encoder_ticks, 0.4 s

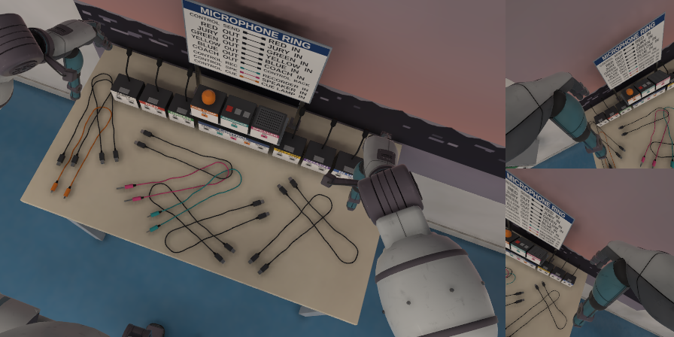R joints 2 127 23 115 100 -56 45, 608 -359 597, 0 -4 -100, 100 -4 0, 119, tips 21 -14 152, 30 130 154, 6 130 155. L joints 92 56 -41 113 70 -105 44, 631 298 595, 0 -1 -100, -100 0 0, 119, tips 22 14 152, 30 -130 154, 6 -130 154. Torso joints 547. Base. Camera 218 -181 1477, 34 5 -94, 34 -94 7
2073,3497,2304,3353,3187,1414,2555,119,21,-14,152,30,130,154,6,130,155,3091,2683,1577,3338,2842,852,2550,119,22,14,152,30,-130,154,6,-130,154,547,0,0,2048

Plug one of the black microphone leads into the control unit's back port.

2131,3441,2189,3400,3051,1396,2589,119,21,-14,152,30,130,154,6,130,155,3091,2682,1576,3338,2842,851,2551,119,22,14,152,30,-130,154,6,-130,154,547,0,0,2048
